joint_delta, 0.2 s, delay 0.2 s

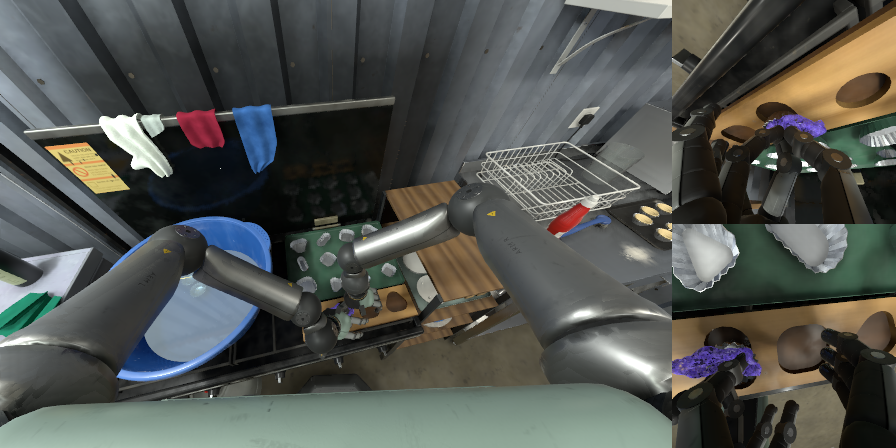R joints 77 10 -126 95 -61 -18 -105, 403 -98 737, 3 -15 -99, 18 -97 16, 82, tips 0 -50 145, 23 50 147, 0 50 147, -23 50 147. L joints 66 14 -125 109 -30 -60 42, 371 -30 750, 44 -24 -86, 49 87 1, 0, tips 0 9 145, 23 -77 145, 0 -6 148, -23 -77 145. Torso joints 795. Base. Head -2 50. Camera 131 -3 1517, 64 -2 -77, -3 -100 0

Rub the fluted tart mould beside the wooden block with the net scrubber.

R496472494484494506517501t500500501i500500500m500501500r500500500 L512507479511523501496500t500469480i500500500m500545465r500500500 B500500500
